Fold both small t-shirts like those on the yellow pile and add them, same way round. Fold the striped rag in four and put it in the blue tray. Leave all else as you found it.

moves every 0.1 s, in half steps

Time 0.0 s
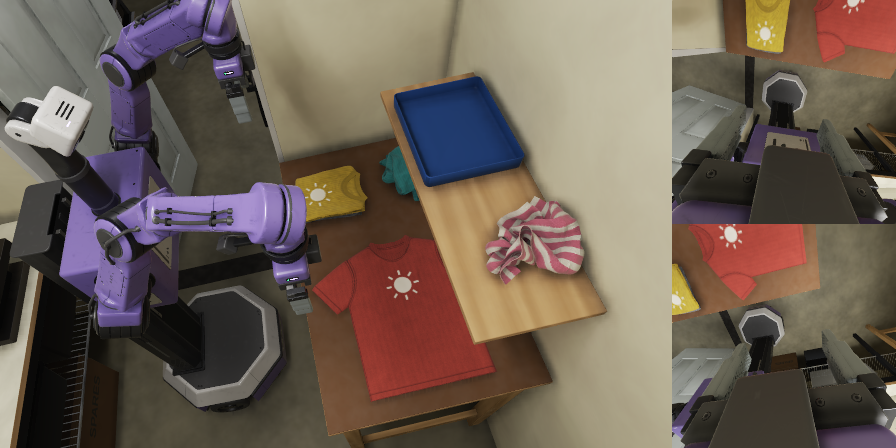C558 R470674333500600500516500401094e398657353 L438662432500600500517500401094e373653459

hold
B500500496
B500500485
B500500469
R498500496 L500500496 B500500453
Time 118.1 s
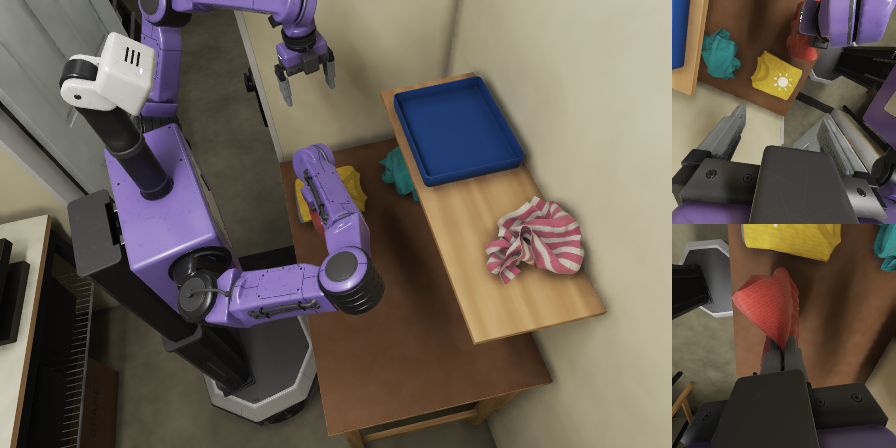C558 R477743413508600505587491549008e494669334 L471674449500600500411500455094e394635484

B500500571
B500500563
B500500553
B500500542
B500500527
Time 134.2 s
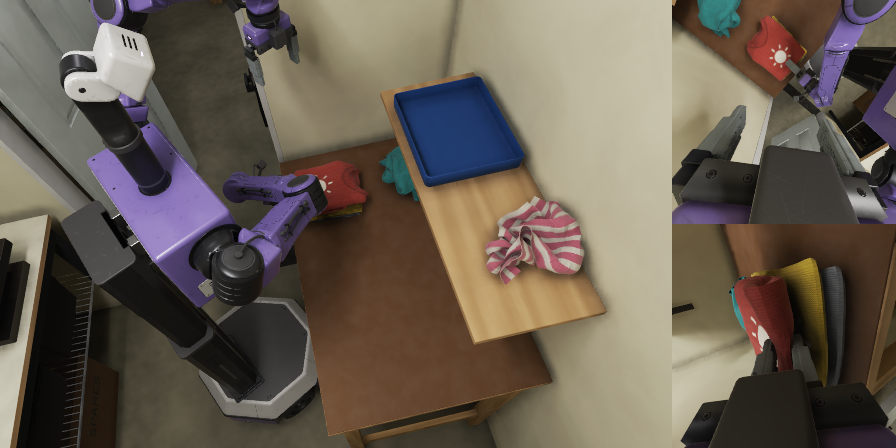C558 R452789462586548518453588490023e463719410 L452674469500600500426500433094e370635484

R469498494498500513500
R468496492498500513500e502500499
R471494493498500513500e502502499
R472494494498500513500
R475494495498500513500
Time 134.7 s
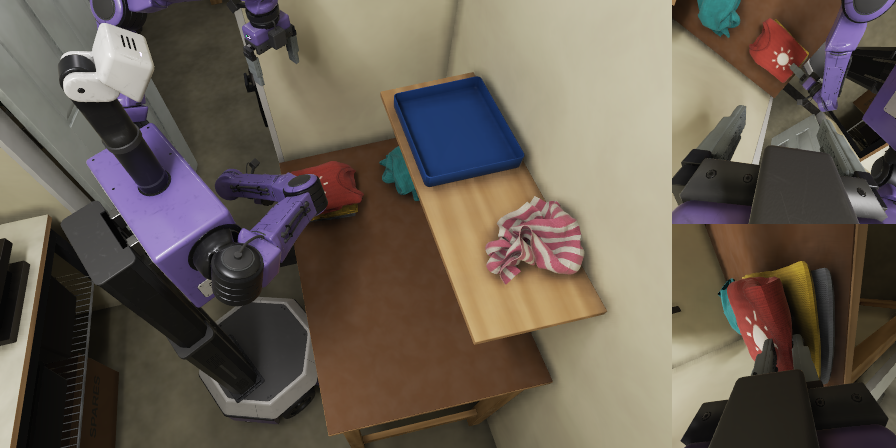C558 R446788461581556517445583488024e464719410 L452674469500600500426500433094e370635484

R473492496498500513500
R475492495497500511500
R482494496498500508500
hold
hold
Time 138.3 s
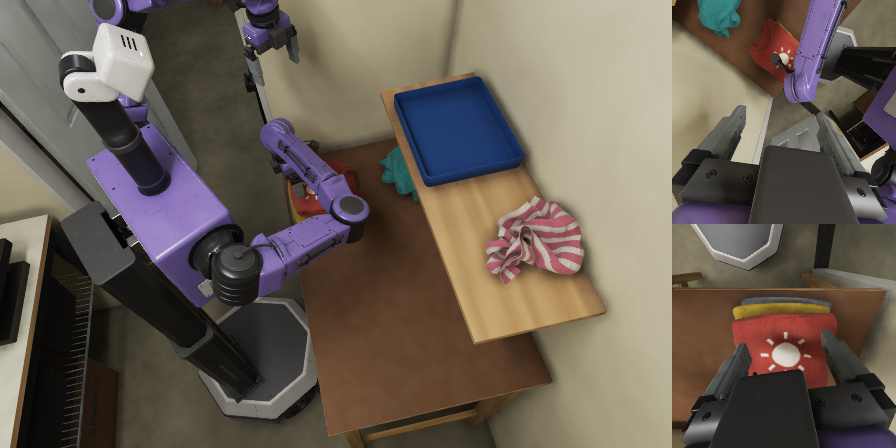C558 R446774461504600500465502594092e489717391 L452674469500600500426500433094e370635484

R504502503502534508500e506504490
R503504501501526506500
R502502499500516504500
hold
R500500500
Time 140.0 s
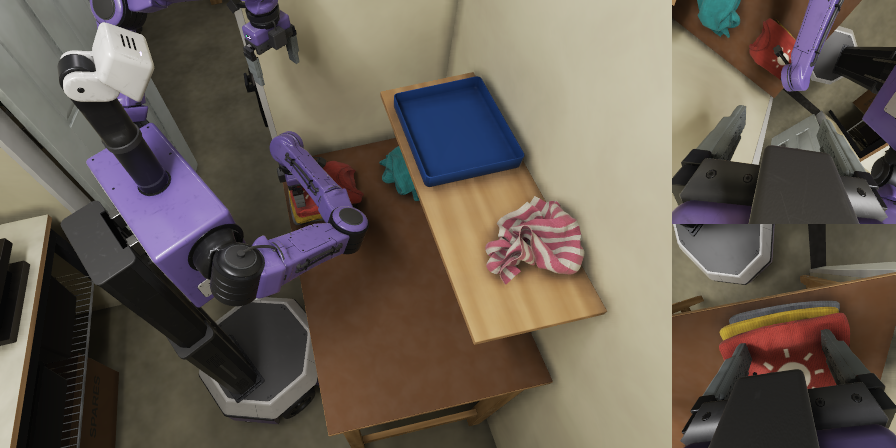C558 R447787462500600501479499598092e488724388 L452674469500600500426500433094e370635484

R500504500
R500510500
R500512500
R500514500
R500514500
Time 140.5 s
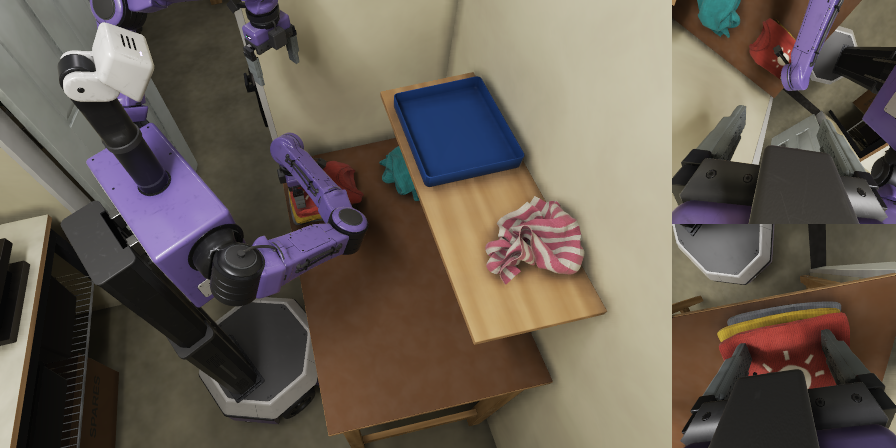C558 R447789462500600501479499598092e487725388 L452674469500600500426500433094e370635484

R500514500
R500514500
R500516500
R500518500
R500498500
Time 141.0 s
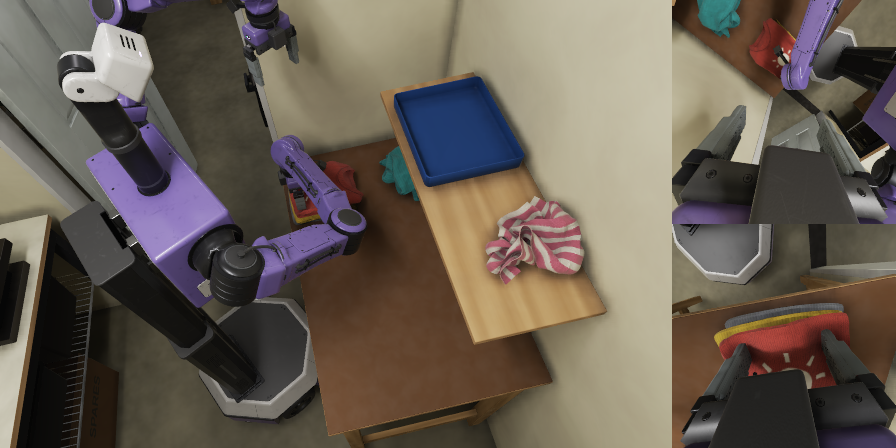C558 R447791462500600501479499598093e487726389 L451674469500600500426500433094e370635484

hold
hold
hold
hold
hold
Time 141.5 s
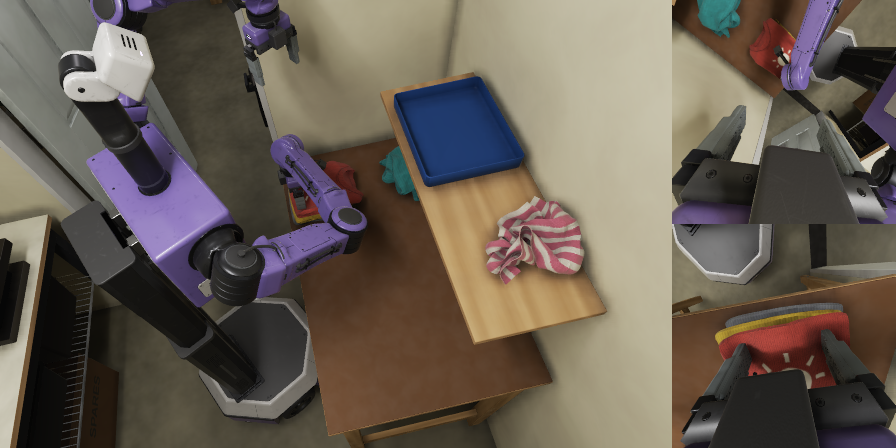C558 R447790462500600500479499598092e487725389 L452674469500600500426500433094e370635484

hold
R504504500
R510504502
R517504502
R522504502
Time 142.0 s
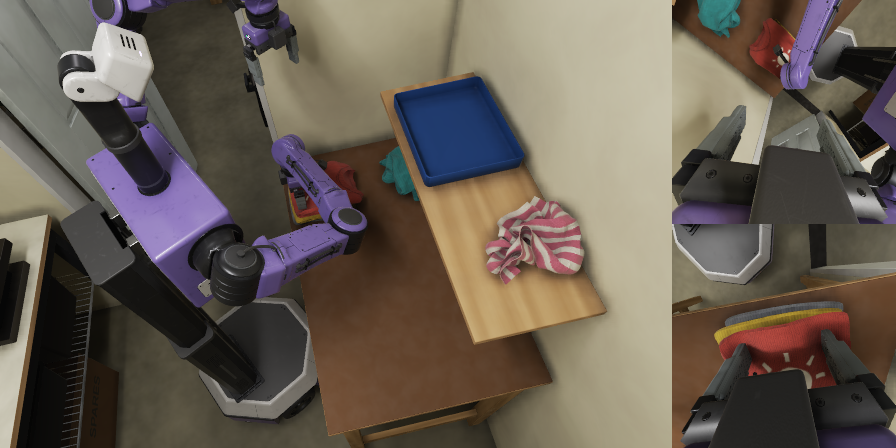C558 R447790462499600501479499598092e487725388 L451674469500600500426500433094e370635484

R524504503
R524504503
R520504503
hold
hold
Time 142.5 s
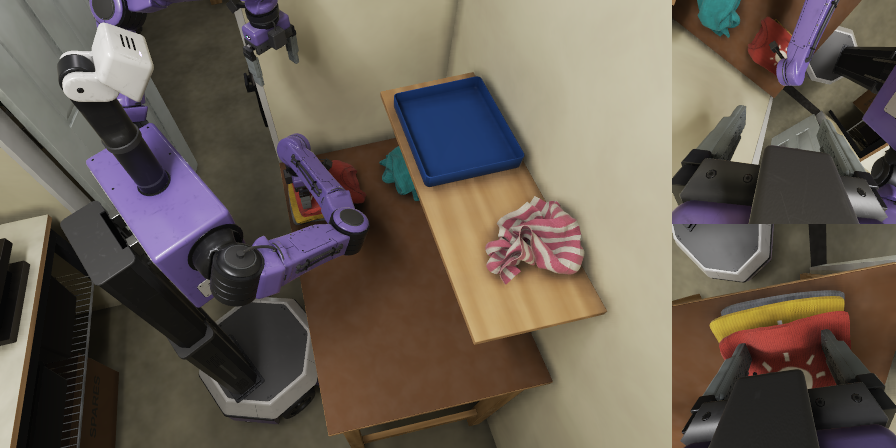C558 R451790463499600501479499598092e488724388 L451674469500600500426500433094e370635484

hold
hold
R504488500
R510474502
R519454501
R525440505e517470498
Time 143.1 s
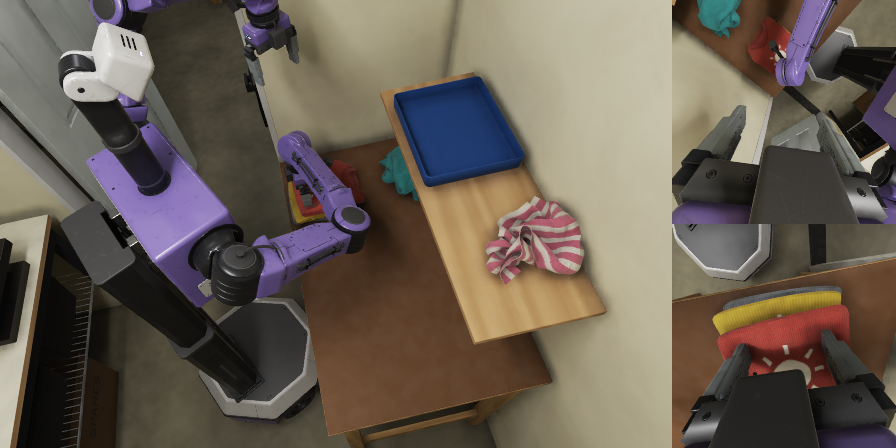C558 R453787463500600501479499598092e490722388 L452674469500600500426500433094e370635484

R532434505e518468495
R538436507e516470496
R535446506e514472497
R528460506
R515478503
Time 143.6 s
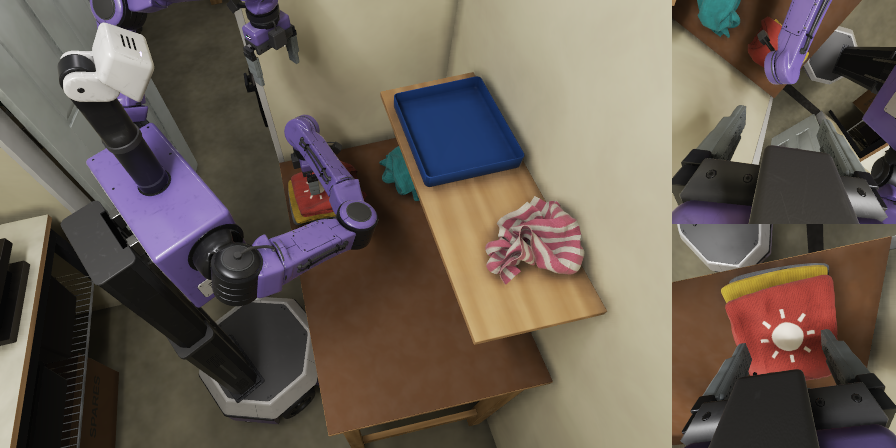C558 R460774464500600501479499598092e493715387 L452674469500600500426500433094e370635484

R507490501
hold
hold
hold
R512502496501506497500
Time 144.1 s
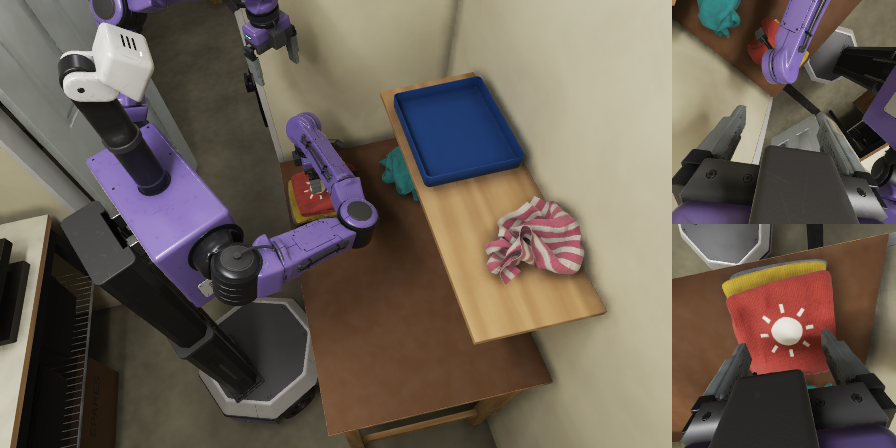C558 R461772464500600501479499598092e494715387 L451674469500600500426500433094e370635484

R527502490502514495500
R546504484504526491500
R558502481508534489500e522496465
R566504476509538486500e522498461
R566504476509538486500e520498462
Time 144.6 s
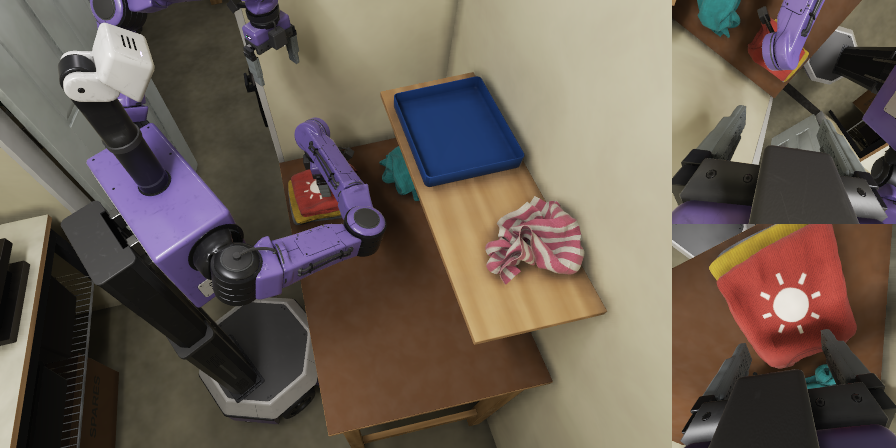C558 R472773460508600504501496600092e498714381 L452674469500600500426500433094e370635484

R568504475507538487500e520492465
R566504476507538487500e518492466
R568504475507538487500e516492466
R568504475508538485500e514494467
R568504475508540485500
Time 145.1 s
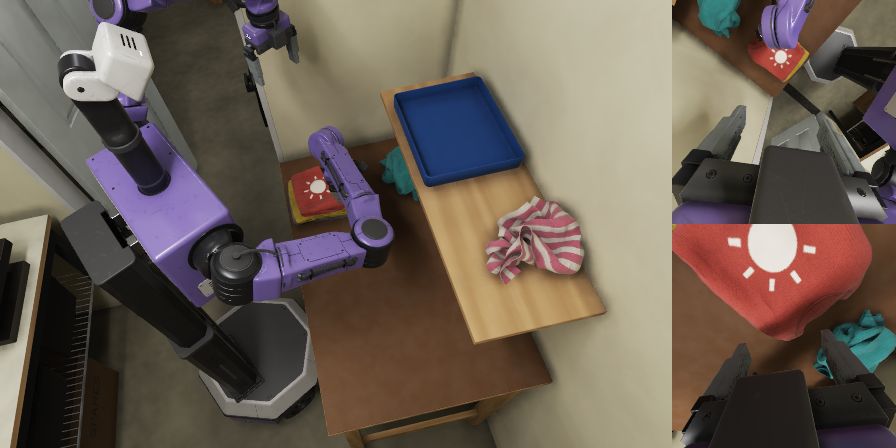C558 R487774455520598506530488595092e502712373 L452674469500600500426500433094e370635484

R566504476509540486500
R561504479511538487500
R556506482514536488500
R550508483516534487500e506508469
R550510483518536486500
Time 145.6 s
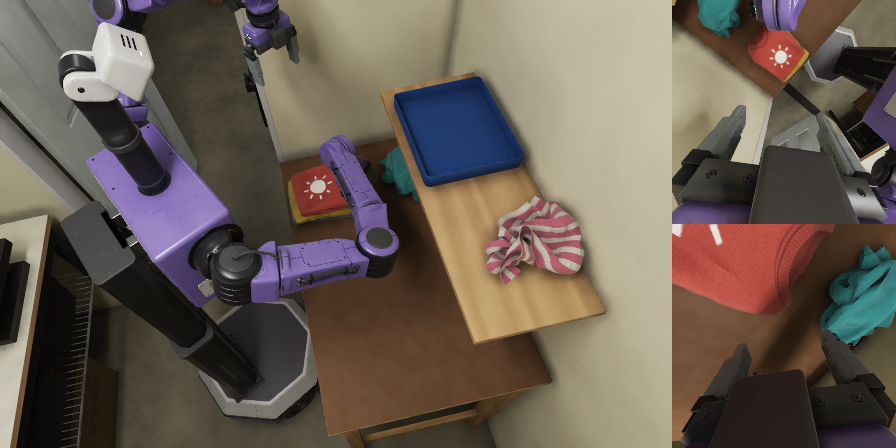C558 R501775450532595508554475580092e504711366 L452674469500600500426500433094e370635484

R550510483518536486500
R552508483518536488500
R552510483517534489500
R551510482518534488500e502508478
R550510483518536486500e500512479
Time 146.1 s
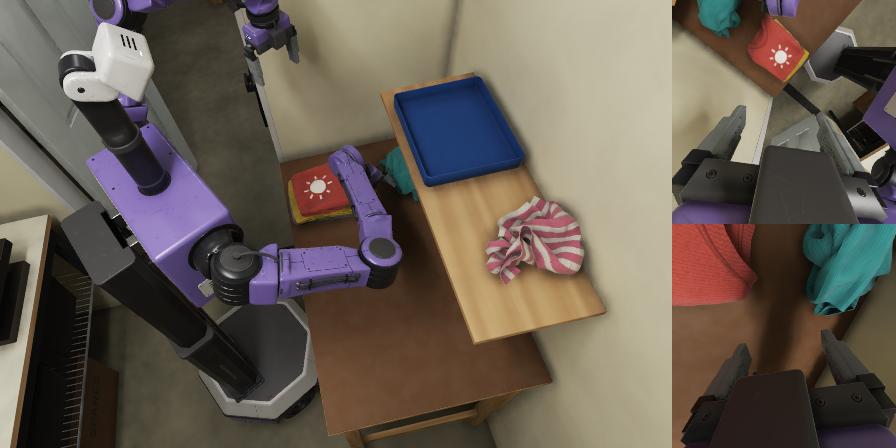C558 R512778447543590511570459558092e505712360 L452674469500600500426500433094e370635484

R551508482518536486500
R561510488520534487500
R572516491522532486500
R581520495523532488500
R580518496523530488500e497514490
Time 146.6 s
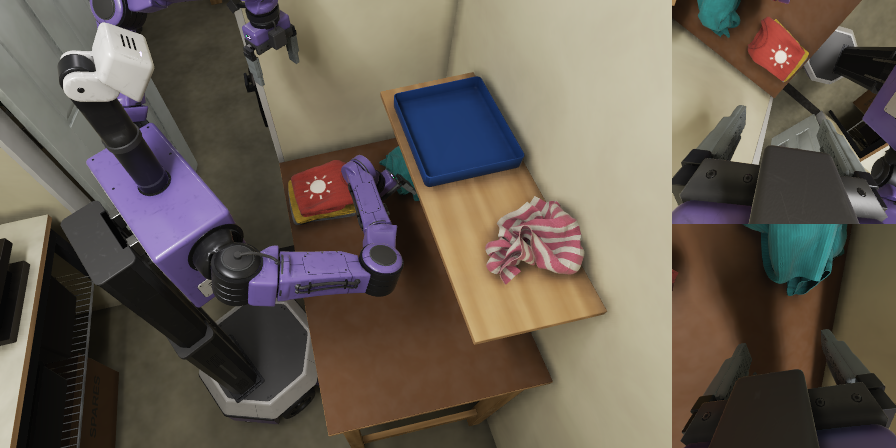C558 R528781444555583512578444530092e505714357 L452674469500600500426500433094e370635484

R568514496519526490500e496516493
R550510496515518490500
R530506497511510494500
R513502500505504497500
hold
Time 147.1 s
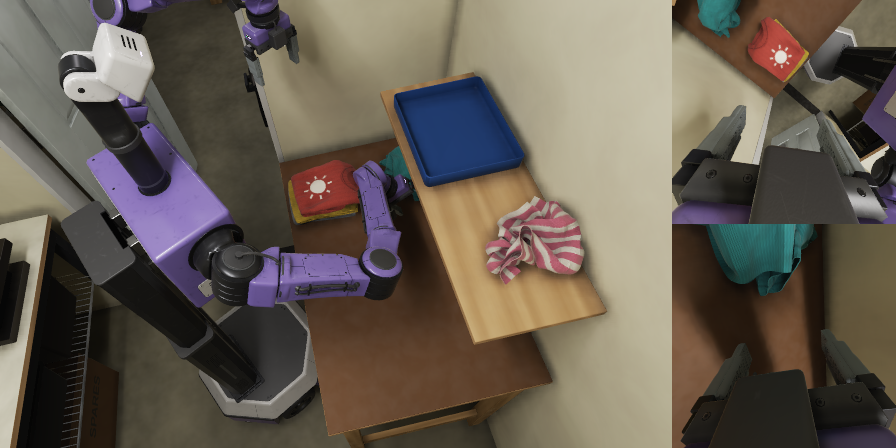C558 R536783444560579513577438516092e504716356 L452674469500600500426500433094e370635484

hold
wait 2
R495498512499500503497
R491498525498500508487
R486494546496500514500
R484494559496500518491
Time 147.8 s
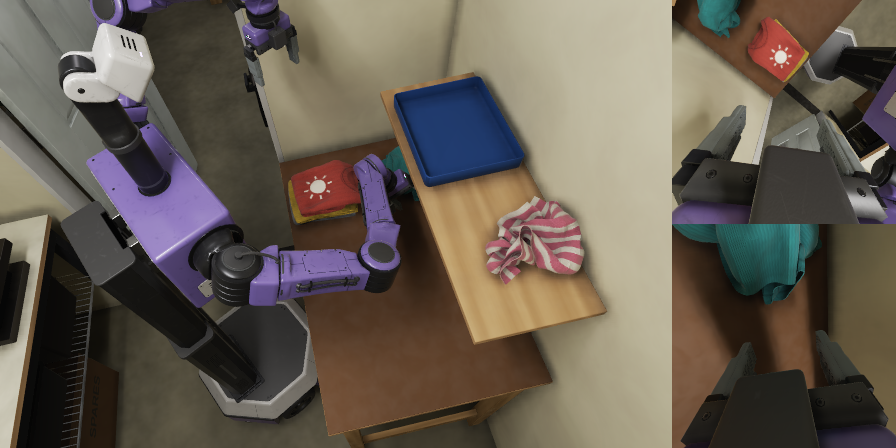C558 R535782449556582511580443517070e504716360 L452674469500600500426500433094e370635484

R479492568495500521500e484500568
R479494568495500521493e479502570
R480506565496500522500e473506573
R483520561496500522500e468506572
R490536553496500518500e462514565
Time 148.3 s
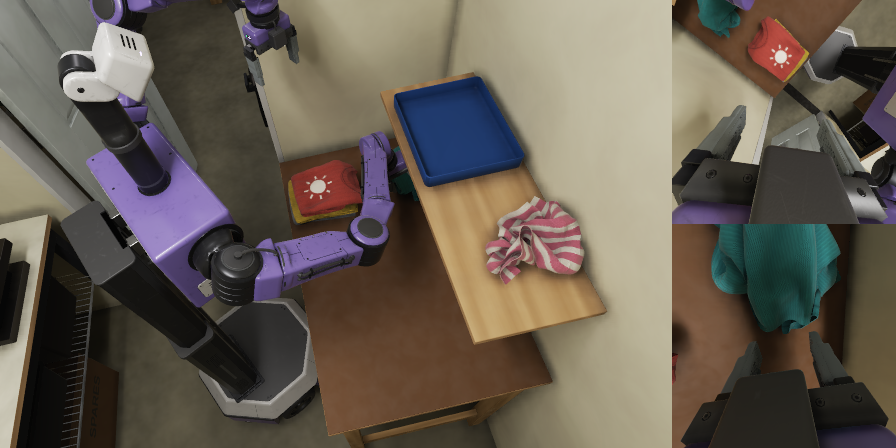C558 R531783462543590508588457519063e499716376 L452674469500600500426500433094e370635484

R498542542498500513497
R505544527499500507500
R508538511
R508522502
hold
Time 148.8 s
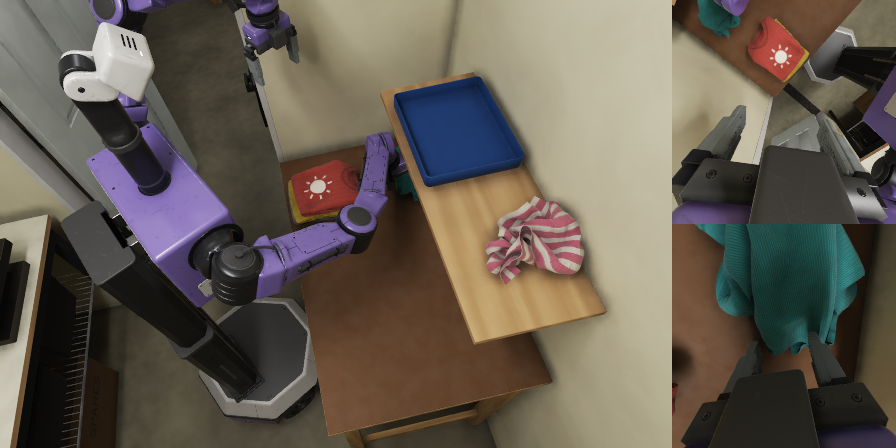C558 R532792468537593507591463519060e493719385 L452674469500600500426500433094e370635484

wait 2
R500500500
hold
R502502499
R502506499
R504510500
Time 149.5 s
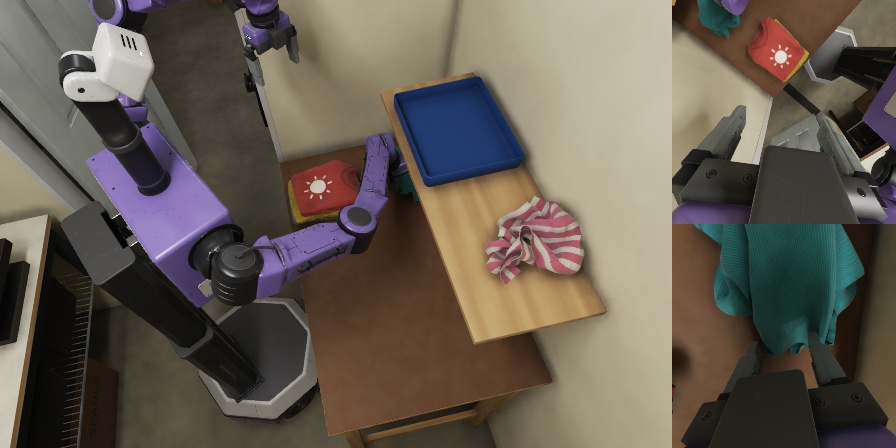C558 R532792468537593507591462519060e493719385 L452674469500600500426500433094e370635484

R504512500
R505512502
R504512503
R504514503
R504514500
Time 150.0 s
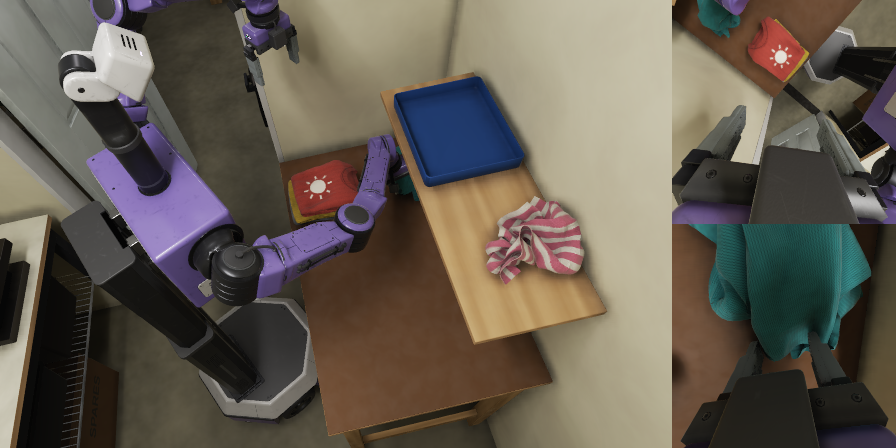C558 R533795469537593507591462519060e491720387 L452674469500600500426500433094e370635484

R506514499
R504512500
R504512500
R504512500
R504510500
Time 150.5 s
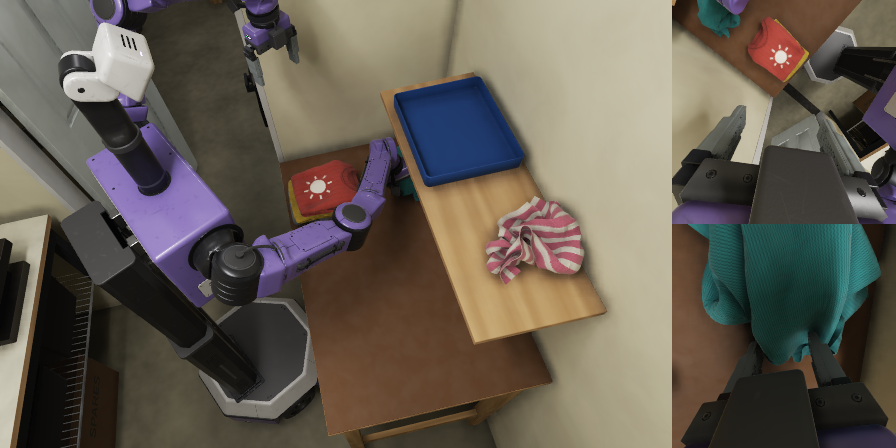C558 R534798469537593507591462519060e490721389 L452674469500600500426500433094e370635484

R503506501
hold
hold
hold
R500500500500500500490
R500500500500500500490
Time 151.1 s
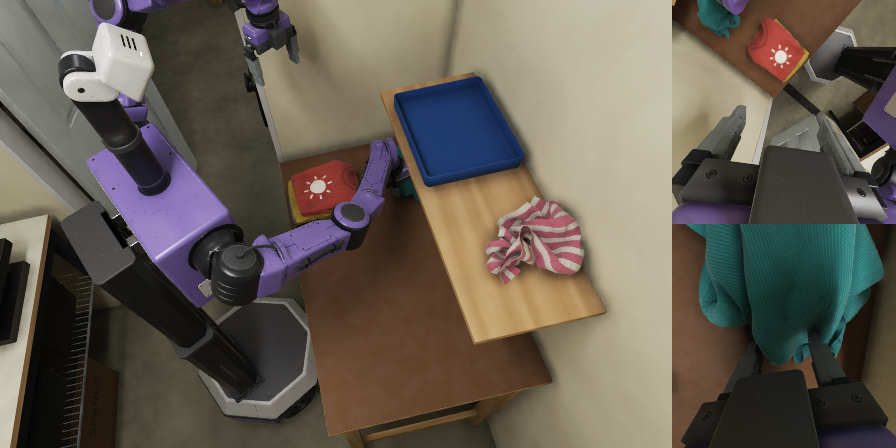C558 R534799469537593507591462519055e489721389 L452674469500600500426500433094e370635484

R500500500500500500490
hold
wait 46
R500500500500500500490
R500500500500500500490
R500500500500500500490
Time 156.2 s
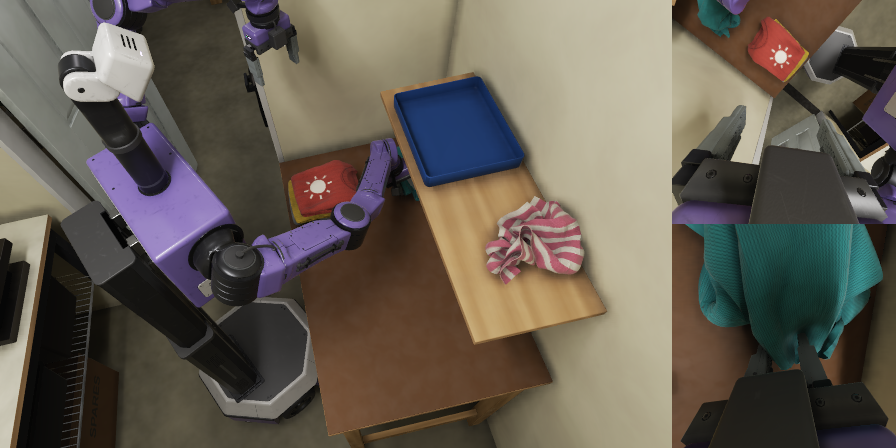C558 R535799469537593507591462519035e489721389 L452674469500600500426500433094e370635484

R500500500500500500494
hold
hold
R500500500500500500490
R500500500500500500490
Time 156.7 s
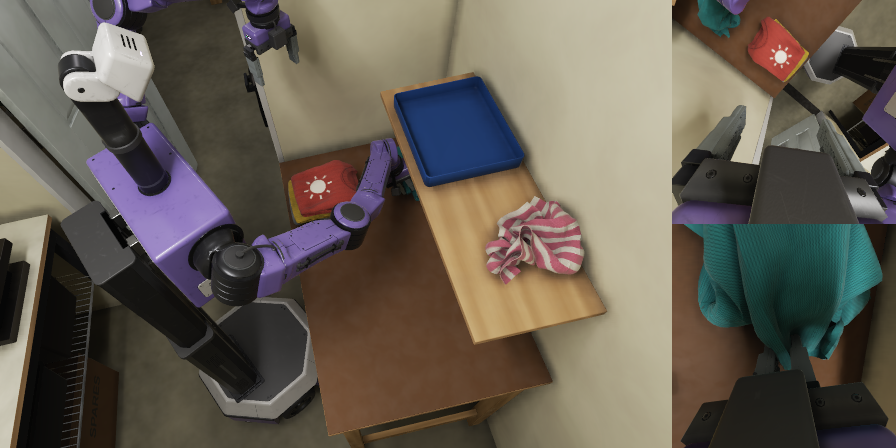C558 R535799469537593507591462519020e489721389 L452674469500600500426500433094e370635484

R500500500500500500495
hold
hold
hold
R500500500500500500493
R500500500500500500493
